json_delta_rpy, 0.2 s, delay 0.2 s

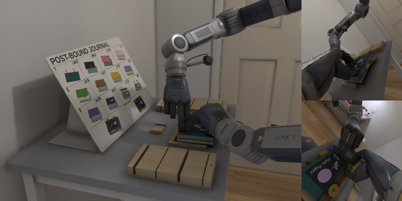R 443 38 53, 0 -1 -100, -31 95 -1, 24, tips 20 30 122, 22 71 124, 6 68 124, -10 40 63, -21 40 57. L 367 49 55, 39 -60 -70, -39 58 -72, 11, tips 17 -34 124, 23 -61 125, 6 -60 125, -10 -40 66, -21 -39 60. Base. Camera 281 813 414, 30 -89 -34, -95 -31 -3

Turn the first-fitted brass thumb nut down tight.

{"right": {"position": {"x": 0.0, "y": -0.3, "z": 0.0}, "grip": 0.46, "thumb": {"thumb_x": -0.7, "thumb_y": -1.1, "thumb_z": -0.1}}, "left": {"position": {"x": 0.0, "y": -0.3, "z": 0.0}, "grip": 0.37}}
